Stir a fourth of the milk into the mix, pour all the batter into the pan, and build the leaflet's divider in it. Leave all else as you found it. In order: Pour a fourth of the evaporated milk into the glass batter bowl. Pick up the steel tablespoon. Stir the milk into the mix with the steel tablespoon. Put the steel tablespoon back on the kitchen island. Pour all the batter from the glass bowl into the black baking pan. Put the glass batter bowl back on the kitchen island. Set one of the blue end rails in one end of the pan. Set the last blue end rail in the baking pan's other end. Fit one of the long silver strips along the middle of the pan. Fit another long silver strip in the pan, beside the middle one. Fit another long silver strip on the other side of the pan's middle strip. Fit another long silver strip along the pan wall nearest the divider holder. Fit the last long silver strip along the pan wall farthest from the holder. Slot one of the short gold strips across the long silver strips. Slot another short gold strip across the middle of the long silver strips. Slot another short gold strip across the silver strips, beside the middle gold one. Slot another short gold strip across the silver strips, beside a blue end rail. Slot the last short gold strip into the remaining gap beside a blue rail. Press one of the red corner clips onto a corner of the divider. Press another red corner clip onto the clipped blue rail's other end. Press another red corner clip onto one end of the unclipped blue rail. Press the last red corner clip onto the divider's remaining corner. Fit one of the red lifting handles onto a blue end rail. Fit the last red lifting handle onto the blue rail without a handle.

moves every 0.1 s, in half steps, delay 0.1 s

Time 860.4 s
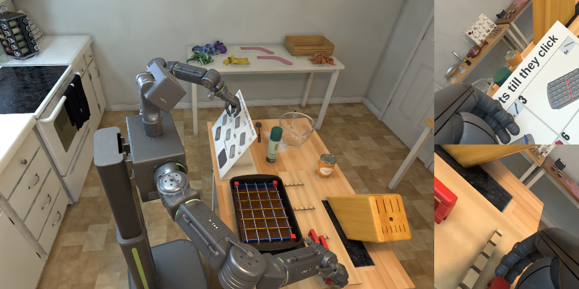C540 R602735356495600500600505507017t512524605i520554606m505554605r492533556l482533550e516661330 L523677524506600499401507513009t513471604i520450606m505450605r492467555l482467550e433642566

Rt503523491i499489496m499490495r500500498l500501498
Rt504532484i498484493m499486492r500500497l501500498
Rt503527488i498486495m499488494
Rm500487494r500500498l501500498
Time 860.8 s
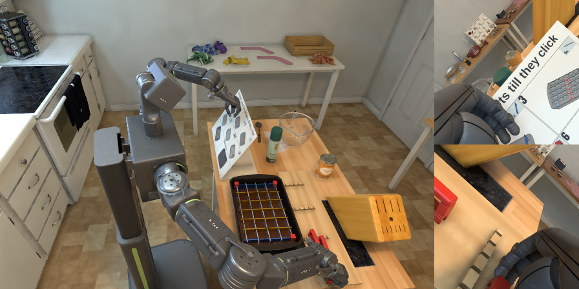C540 R602735356495600500600505507012t513528604i520552605m505552605r492533554l482533548e516661330 L523677524506600499401507513009t513471604i520450606m505450605r492467555l482467550e433642566

Rt501519493i497490497m500487495r500500498
Rt500513496i498493498m501490496r500500498l500500498
Rt499510497i498494498m500492497r500500498l500500498
Rt499508497i499495498m501494497r500500498
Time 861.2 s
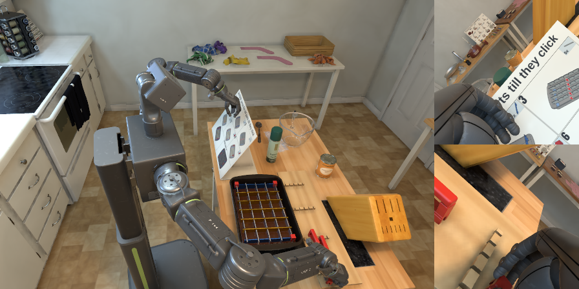C540 R602735356495600500600505507010t514529604i520551605m504553605r492533551l483533546e516661330 L523677524506600499401507513009t513471604i520450606m505450605r492467555l482467550e433642566

Rt499506498i499497499m500496498
Rt500502500i500499500m500499500r500500501
Rt501500500i500501500m500501500l500500501
Rt501500500i500502500m500501500
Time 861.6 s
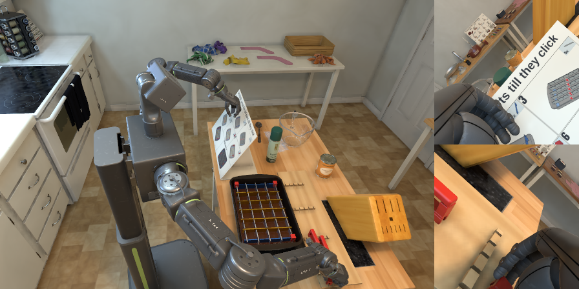C540 R602735356495600500600505507012t513527604i520551605m505553605r492533550l482533545e516661330 L523677524506600499401507513009t513471604i520450606m505450605r492467555l482467550e433642566

Rt500499500i500502500m500502500
Rt500498500i500503500m500502500
Rt500496500i500504500m500504500
Ri500504500
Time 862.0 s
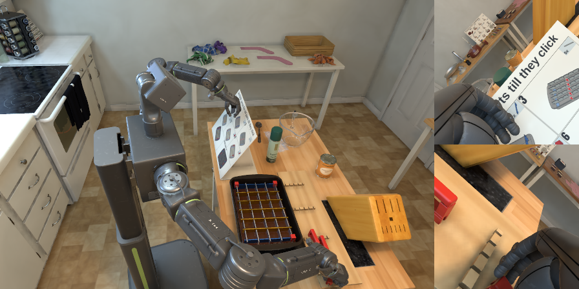C540 R602735356495600500600505507016t514526604i520553605m505555605r492533551l482533546e516661330 L523677524506600499401507513009t513471604i520450606m505450605r492467555l482467550e433642566

Rt499497500m500501500r500500502l500500501
hold
R498498499500502500500l500500501
R498498499500512500500m501500500r500500502l500500501
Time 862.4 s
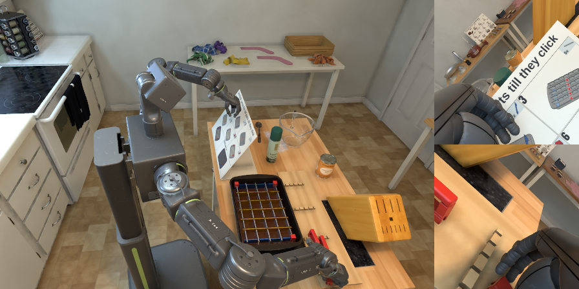C540 R602735356495600500600505507022t513522604i520557605m505558605r492533553l482533547e516661330 L523677524506600499401507513009t513471604i520450606m505450605r492467555l482467550e433642566

R499498497500522500500l500500501
R499498497500530500500l500500501
R499498497500532500500r499501501l500500503
R501498498500524500500
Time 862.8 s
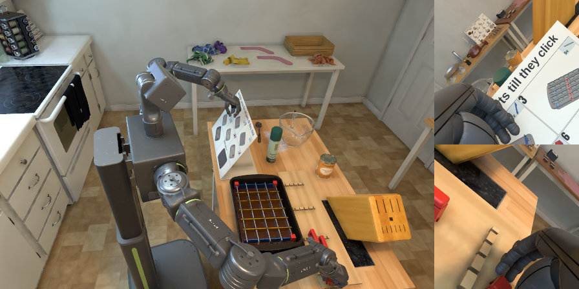C540 R602735356495600500600505496023t513522604i520557605m506557605r492533554l482533548e516661330 L523677524506600499401507513009t513471604i520450606m505450605r492467555l482467550e433642566

hold
hold
hold
hold
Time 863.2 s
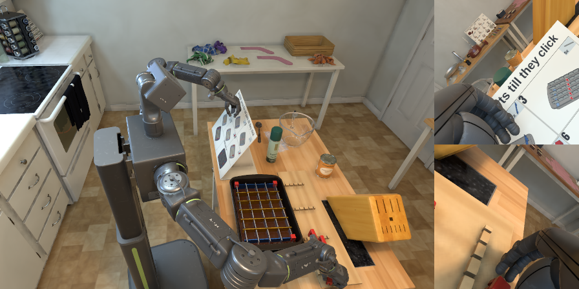C540 R602735356495600501599506486023t513522604i520557605m506557605r491534555l482533550e517661331 L523677524506600499401507513009t513471604i520450606m505450605r492467555l482467550e433642566

R496498500498516499500
R495498498498528499500
R496498498498528499500
hold
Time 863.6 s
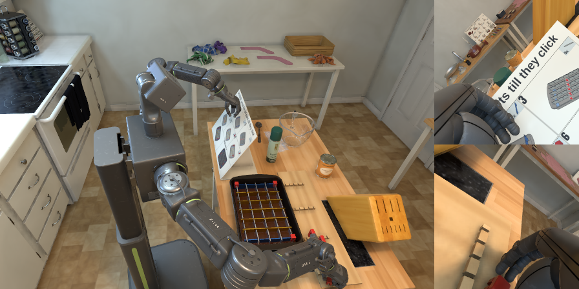C540 R602735356495600501598505479023t513522604i520557605m506557605r491534555l482533550e517661331 L523677524506600499401507513009t513471604i520450606m505450605r492467555l482467550e433642566

hold
hold
hold
Rt500505500i500495500m500495500
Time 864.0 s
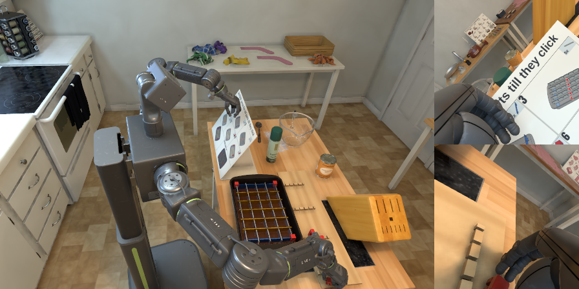C540 R602735355495600501596505472023t513522604i520557605m506557605r491534555l482533550e518661331 L523677524506600499401507513009t513471604i520450606m505450605r492467555l482467550e433642566

hold
Ri500495500m500495500
Rt501508498i499496499m499496499l500500499
Rt502523491i498489496m499490495r500500498l500500498
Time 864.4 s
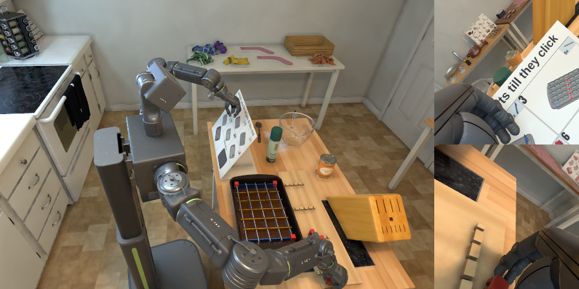C540 R602735355495600501596505472016t513525605i521553606m506554606r491534555l482533550e518661331 L523677524506600499401507513009t513471604i520450606m505450605r492467555l482467550e433642566

Rt504534483i497484493m499485492l501500498
Rt503529486i498486494m499486493r500500498l501500498
Ri498485494r500500498l501501498
Rt503526488i498486495r500500498
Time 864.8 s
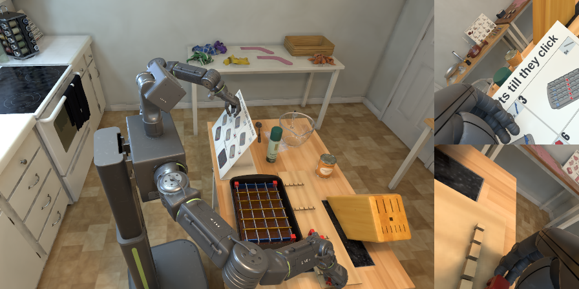C540 R602735355495600501596505472012t513528604i520552605m505553605r491534553l482533548e518661331 L523677524506600499401507513009t513471604i520450606m505450605r492467555l482467550e433642566

Rt503524489i497487495m500487494r500500498l500500498
Rt502522491i497488496m501489495r500500498l500500498
Rt502520492i498489496m501490495r500500498
R497494501t502518493m500491496r500500498l500500498
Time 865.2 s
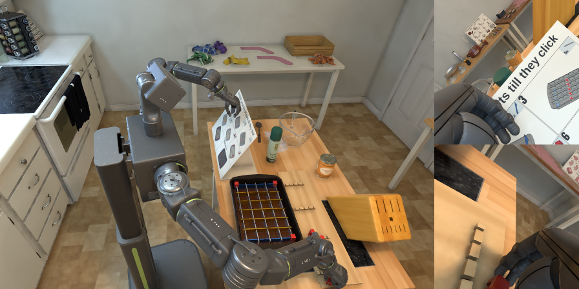C540 R602735355495600501596505472012t513528604i520553605m504553605r491534551l482534546e518661331 L523677524506600499401507513009t513471604i520450606m505450605r492467555l482467550e433642566

R497472501t501517494i499490497r500501498l500501498
R496444500500498500500t501516494r500501498
R487420505500492500500i498491497
R475412511500484500500m500491497r500501499l500501499
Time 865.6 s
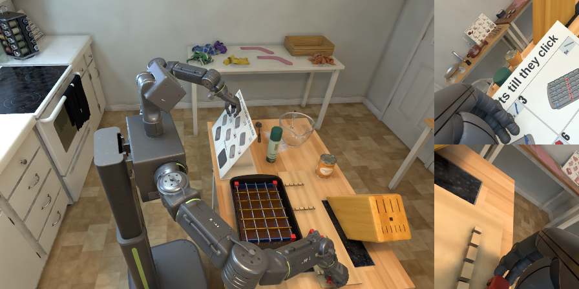C540 R602731356495600501596505472013t512527604i520552605m505553605r492534549l482534544e517661331 L523677524506600499401506513009t513471604i520450606m505450605r492467555l482467550e433642566

R461434520500470500500t502518494i498490497r500501499
R449464526501460503500t502520492i499489496m500490496
R440488530501454503500t502521492r500501499
R437496533501452503500t502520492
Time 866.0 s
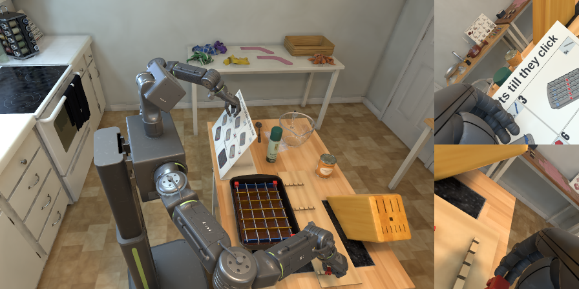C540 R597720358495600500599505486013t512527604i520552605m505553605r492535547l481535543e510659326 L523677524506600499401507513009t513471604i520450606m505450605r492467555l482467550e433642566

R437498533500452500500t502519493i498490497
R437498533502452501500
R437500533502450501500
R435500532502450501500t502518494i499491497m499491496
